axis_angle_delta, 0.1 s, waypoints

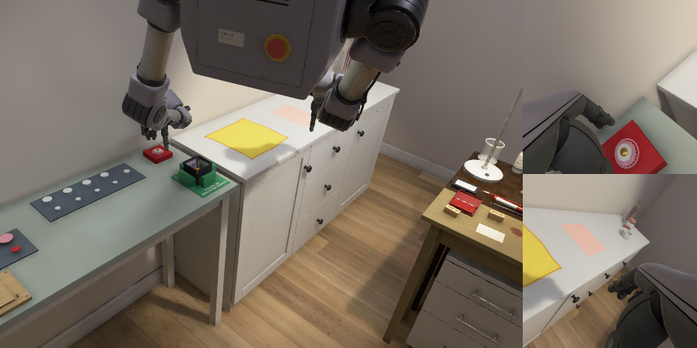R 623 -14 195, 0 0 -100, 100 0 0, 96, tips 15 -12 123, 26 105 124, 5 106 125, -16 106 122, -40 102 103. L 388 517 71, -1 -3 -100, -41 -91 4, 86, tips 15 6 125, 25 -92 128, 5 -99 125, -11 -40 66, -27 -37 59. Base. Camera -777 -267 872, 80 25 -55, 36 -93 10

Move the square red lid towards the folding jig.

right position: 0.0 0.0 0.0; rotation: 0.48 0.85 0.21 0.1
left position: 0.6 0.8 -1.6; rotation: 0.38 -0.09 0.92 4.9; gripper: 8.7; thumb: 0.0 0.0 0.0; index: 0.0 -0.5 -0.2; middle: 0.0 0.0 0.0; ring: 0.0 0.0 0.0; little: 0.0 0.0 0.0
base: 0.0 0.0 0.0
